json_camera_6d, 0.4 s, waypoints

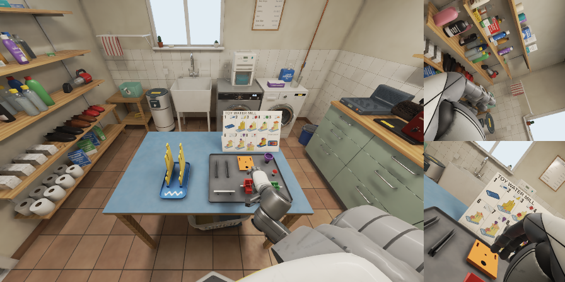R 198 208 711, -1 45 89, -1 -89 45, 77, tips 11 5 134, 25 98 136, 6 98 136, -11 98 131. L -515 -31 204, 34 -73 60, 89 5 -45, 104, tips 9 10 133, 25 -112 135, 6 -113 135, -11 -113 131. Base. Head -26 41. Camera 1579, 0 -76 -65
{"right": {"position": [0.198, 0.208, 0.711], "rotation": [-1.000, 0.010, -0.012, -0.014, -0.893, 0.449], "gripper": 0.077, "thumb": [0.011, 0.005, 0.134], "index": [0.025, 0.098, 0.136], "middle": [0.006, 0.098, 0.136], "ring": [-0.011, 0.098, 0.131]}, "left": {"position": [-0.515, -0.031, 0.204], "rotation": [-0.301, -0.686, -0.663, 0.891, 0.046, -0.451], "gripper": 0.104, "thumb": [0.009, 0.010, 0.133], "index": [0.025, -0.112, 0.135], "middle": [0.006, -0.113, 0.135], "ring": [-0.011, -0.113, 0.131]}, "base": [0.000, 0.000, 0.000], "head": [-0.448, 0.710]}

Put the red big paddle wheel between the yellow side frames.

{"right": {"position": [0.202, 0.241, 0.771], "rotation": [-1.000, 0.000, 0.002, 0.001, -0.893, 0.450], "gripper": 0.077, "thumb": [0.011, 0.005, 0.134], "index": [0.025, 0.098, 0.136], "middle": [0.006, 0.098, 0.136], "ring": [-0.011, 0.098, 0.131]}, "left": {"position": [-0.515, -0.031, 0.205], "rotation": [-0.300, -0.686, -0.663, 0.892, 0.046, -0.451], "gripper": 0.104, "thumb": [0.009, 0.010, 0.133], "index": [0.025, -0.112, 0.135], "middle": [0.006, -0.113, 0.135], "ring": [-0.011, -0.113, 0.131]}, "base": [0.000, 0.000, 0.000], "head": [-0.445, 0.711]}
